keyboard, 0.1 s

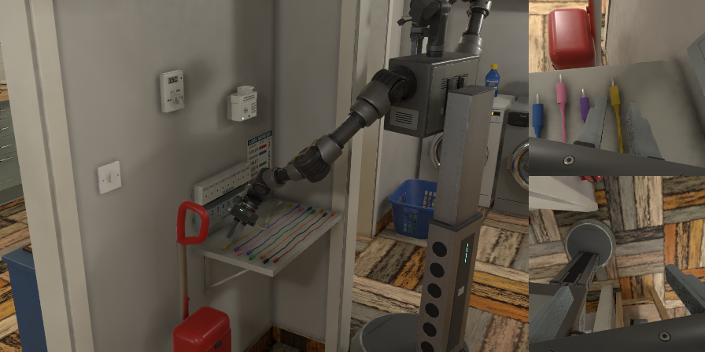R 660 300 2426, 0 100 0, 45 0 90, 110. L -123 924 1904, -50 77 -40, -62 1 78, 25. Base. Camera 966, 0 34 94, 100 0 0

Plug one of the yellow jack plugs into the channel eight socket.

L> a4 f6 s4
